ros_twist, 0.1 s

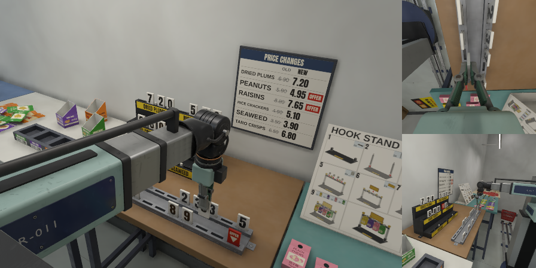R -44 -578 101, 0 0 -100, -1 -100 0, 5. Base. Camera -296 -53 612, 41 -78 -46, -87 -49 5

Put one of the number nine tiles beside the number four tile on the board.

twist: {linear: {x: 0.106, y: -0.191, z: 0.105}, angular: {x: 0.00, y: 0.00, z: 0.00}}
gripper: {position: 0.000}
cmd_vel: {linear: {x: 0.000, y: 0.000}, angular: {z: 0.00}}
